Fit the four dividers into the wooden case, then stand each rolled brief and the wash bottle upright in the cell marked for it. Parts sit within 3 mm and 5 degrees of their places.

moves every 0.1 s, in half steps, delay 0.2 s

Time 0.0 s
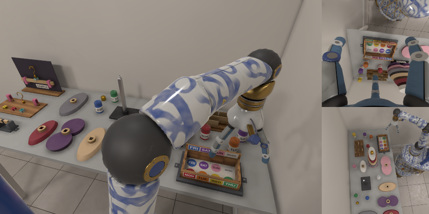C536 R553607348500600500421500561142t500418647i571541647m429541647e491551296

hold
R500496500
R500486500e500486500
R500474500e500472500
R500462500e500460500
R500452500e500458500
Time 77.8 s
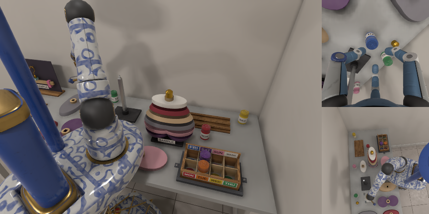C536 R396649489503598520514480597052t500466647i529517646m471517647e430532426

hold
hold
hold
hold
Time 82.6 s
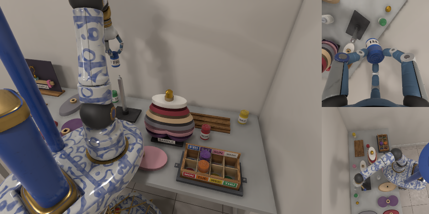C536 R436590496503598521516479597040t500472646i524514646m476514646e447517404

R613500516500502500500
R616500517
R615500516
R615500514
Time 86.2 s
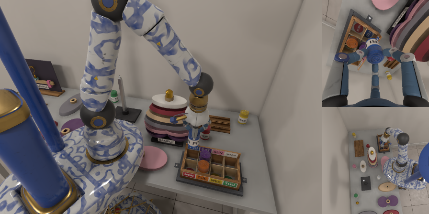C536 R531635390503598521519479596040t500472647i524514646m476513646e472515378

hold
hold
R500498500
hold
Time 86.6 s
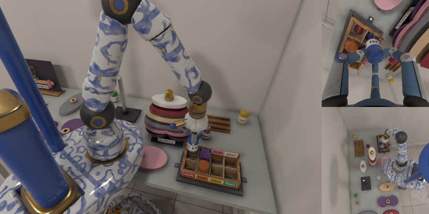C536 R531640390503598520519480596040t500472647i524514646m476513646e476517379

R500502500e501500491
R502514499e512504493
R503530497
R502554499501500497500
R500572500
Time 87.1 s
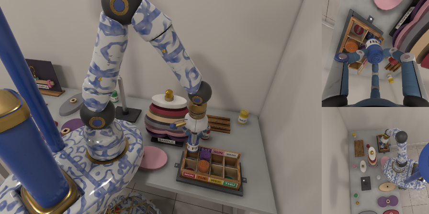C536 R531640390503598520519480596040t500472647i524514646m476513646e477517378

R499576498500500500500
R500572500
R500552500
R499532498
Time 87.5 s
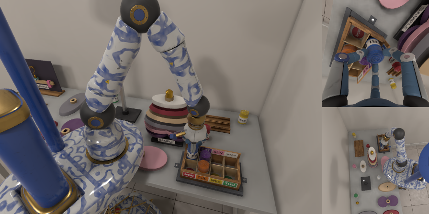C536 R532655390504598521519479596040t500472647i524514646m476513646e489523378

hold
R498504501
Rt500516493i484488492m519489491
hold
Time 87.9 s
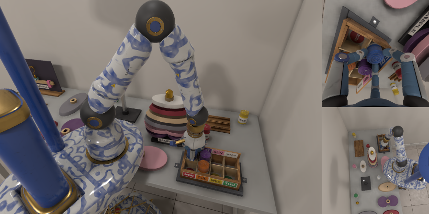C536 R532663390504598521519479596040t500472647i524514646m476513646e496527376

Rt500512496i488491495m515492494
Rt500504499i495497499m505497499
Rt500499500i500501500m499500500
Rt500499500i500501500m498500500
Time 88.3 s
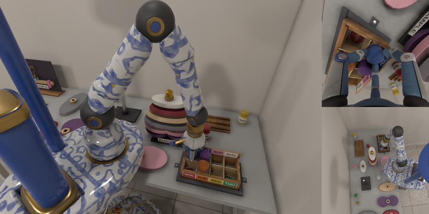C536 R532663390504598521519479596040t500472646i524514646m476514646e496527376

Rt500498500i501501500m498500500
Rt500498500i502501500m498501500
Rt500497500i503501500m497502500
Rt500497500
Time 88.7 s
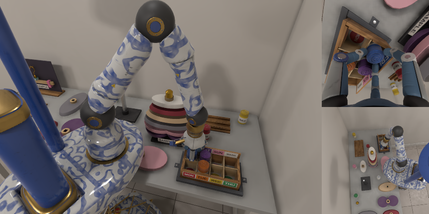C536 R532663390504598521519479596045t500469647i526516646m473515647e496527376

hold
hold
R500496500
R500484500
R503466503
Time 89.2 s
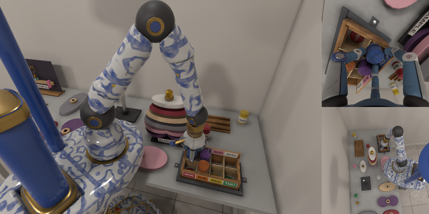C536 R532663390504598521519479596051t500466647i529516647m471516647e496527376

R518444512
R536432527500502500500
R558444546
R576466558
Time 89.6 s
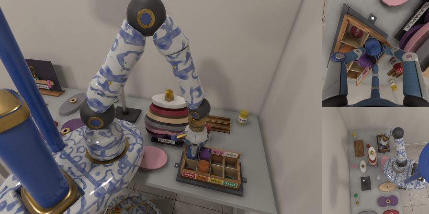C536 R534654392504598521519479596051t500466647i529516647m471517647e490524378

R588484567
R591494568
R589498569501502497500
R587500569
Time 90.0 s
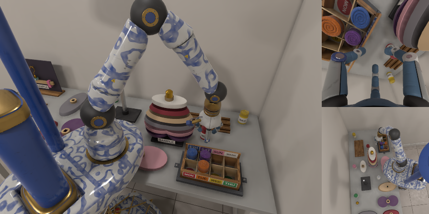C536 R550647404503598520520480596051t500466647i529516647m471517647e491525386

R583502575
R574502585502502499500e537550550
R552502596
R527500603501502497500
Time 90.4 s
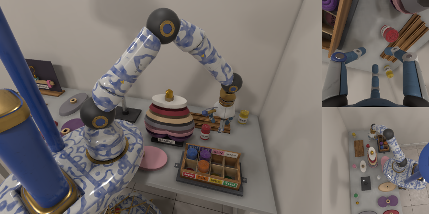C536 R565647417504598520521480596051t500466647i529516647m471517647e501534394

R495500605
R469500602501502497500
R444500593
R427498584
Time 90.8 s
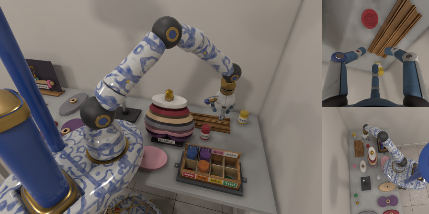C536 R570648441504598520522480595051t500466647i529516647m471517647e503542405

R417498575
R413500570
R410500567501502502500
R412498566
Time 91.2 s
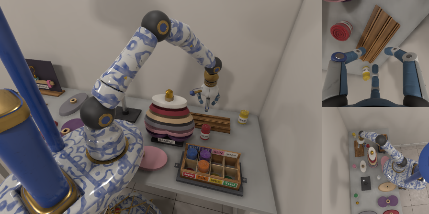C536 R555648458505598520522479595051t500466647i529516647m471517647e495539413

R412498566e446488534
R412500566500500500500
R410500567
R411500569
